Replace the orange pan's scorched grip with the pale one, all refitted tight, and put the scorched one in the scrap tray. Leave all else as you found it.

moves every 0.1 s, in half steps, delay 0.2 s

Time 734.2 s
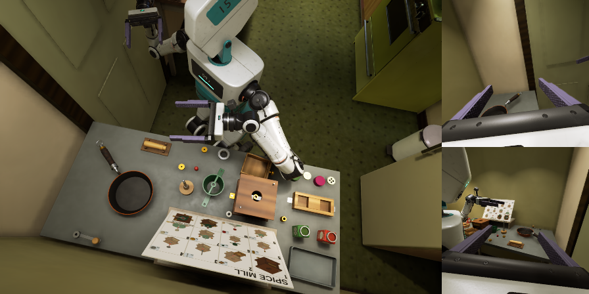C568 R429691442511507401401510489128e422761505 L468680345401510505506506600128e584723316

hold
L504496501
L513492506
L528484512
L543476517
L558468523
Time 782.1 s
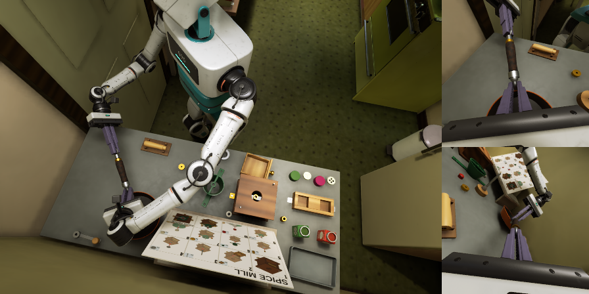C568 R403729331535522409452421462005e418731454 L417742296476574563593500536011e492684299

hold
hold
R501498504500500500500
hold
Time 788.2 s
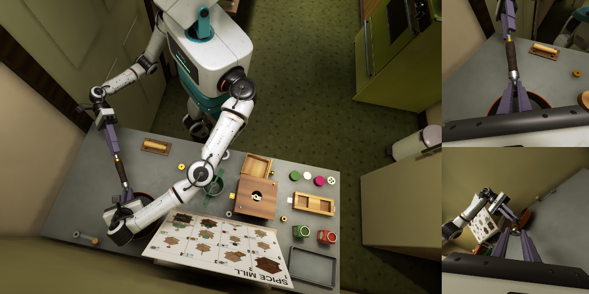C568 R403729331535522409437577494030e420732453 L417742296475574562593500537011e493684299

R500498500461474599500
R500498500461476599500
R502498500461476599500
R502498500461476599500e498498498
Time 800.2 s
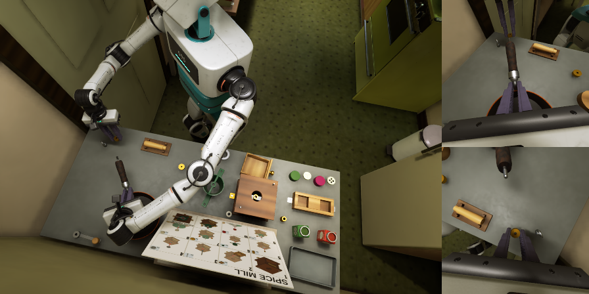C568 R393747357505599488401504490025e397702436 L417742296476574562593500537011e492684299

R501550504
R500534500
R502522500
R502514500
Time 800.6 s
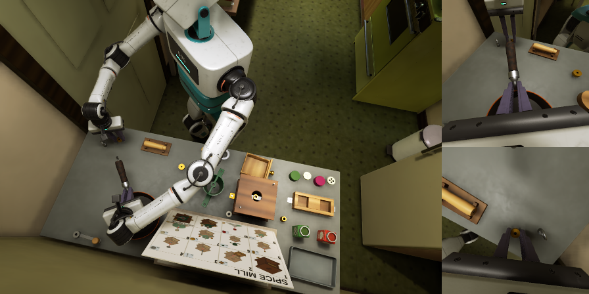C568 R392758359500600500402500480025e398701434 L417742296476574562593500537011e492684299

R500506500
R500502500
hold
hold
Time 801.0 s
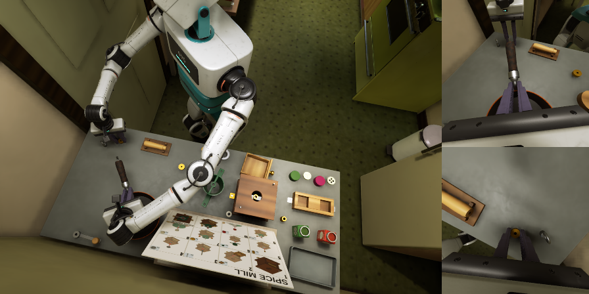C568 R392762359500600500402500480025e398703434 L417742296476574562593500537011e492684299

R500502500
hold
R500504500
hold
hold
R500502502
R500500502500500500522
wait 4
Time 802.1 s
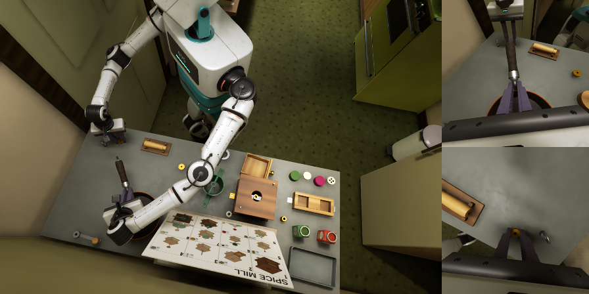C568 R392762359500600500402499481025e398703434 L417742296476574562593500537011e492684299

hold
hold
hold
R500498500
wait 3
R502486500
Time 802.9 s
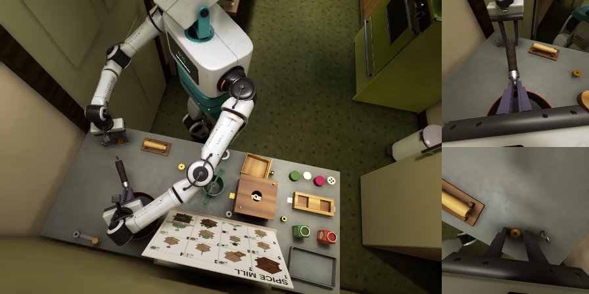C568 R392762359500600500402500481047e398703434 L417742296476574562593500537011e492684299

R502470500
R503446495498498502500
R508428487495496505506
R521422464482486513500
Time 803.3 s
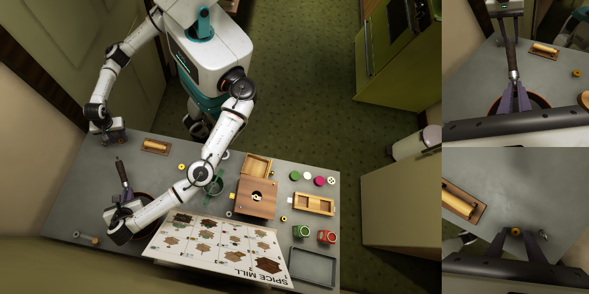C568 R392757359499600500402499480047e398701434 L417742296476574562593500537011e492684299

R535426442471476523500
R543432430469472531500e504494487
R548436423467472536500
R548438421466472538500
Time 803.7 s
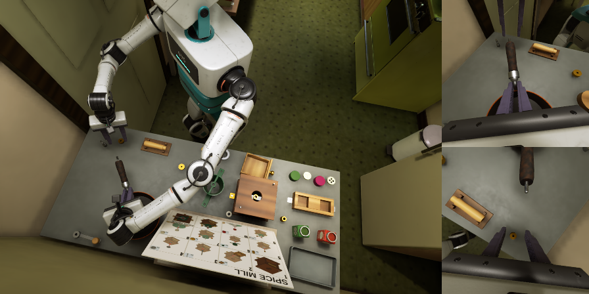C568 R396743352490599486405486471053e396697433 L417742296476574562593500537011e492684299

R546438424468472538500
R542448424473476535500
R533466428478480530500
R516498437487488518500
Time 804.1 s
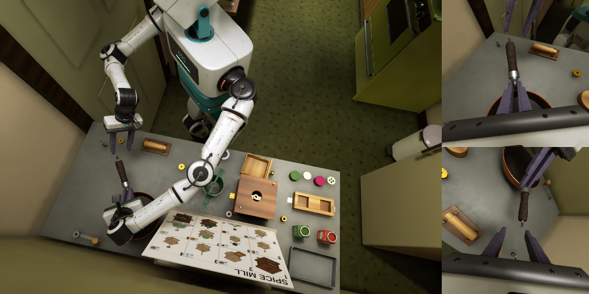C568 R408727333467584456424449460053e398694427 L417742296476574562593500537011e492684299

R499526445495496507500
R493530459
R496522474
R498512490
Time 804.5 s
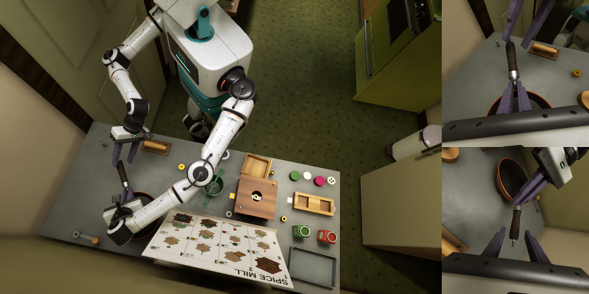C568 R411728319461576447434437459053e402693420 L417742296476574562593500537011e492684299

R500504498
hold
hold
hold
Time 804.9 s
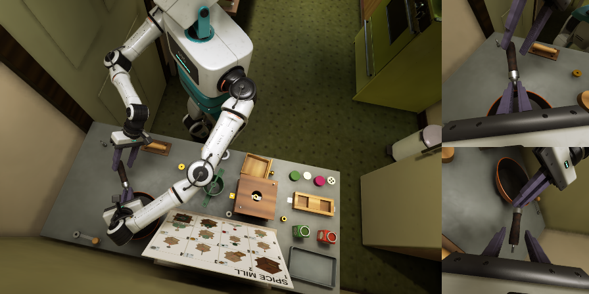C568 R410730316461576447434437459053e404693418 L417742296476574562593500537011e492684299

hold
R497508496
R492516491
R492518487e499492496
R492516489498500502500e497488496
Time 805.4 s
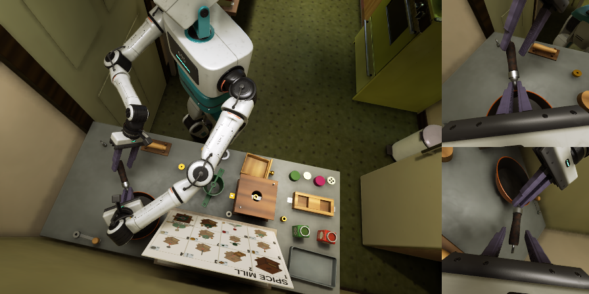C568 R410732316461576447434437459053e404694418 L417742296476574562593500537011e492684299

R495508495e498494498
R500502498
hold
R500498500500500500460
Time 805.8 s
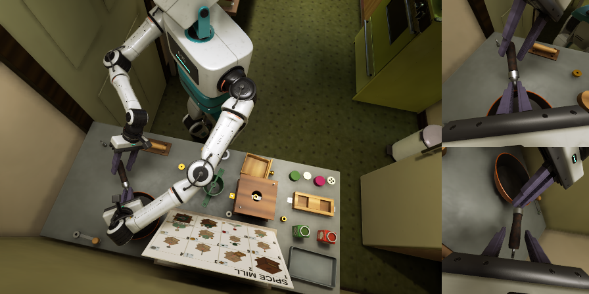C568 R408735314460575447434436459053e404692418 L417742296476574562593500537011e492684299

R500498500500500500460
R500500500500500500460
hold
R500500502500500500460
hold
